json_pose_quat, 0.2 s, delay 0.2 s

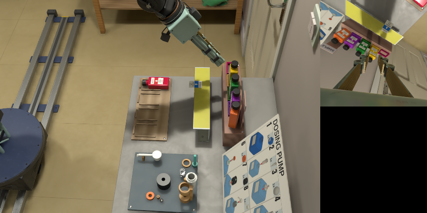R 1138 -26 224, 60 1 -80, -31 93 -21, 38. Camera 1079 -990 1204, -10 60 -80, 99 8 -6
{"arm": {"position": [1.138, -0.026, 0.224], "rotation": [0.310, -0.182, 0.931, -0.054], "gripper": 0.038}}

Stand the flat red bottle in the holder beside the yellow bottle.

{"arm": {"position": [1.074, -0.015, 0.206], "rotation": [0.306, -0.427, 0.834, -0.168]}}
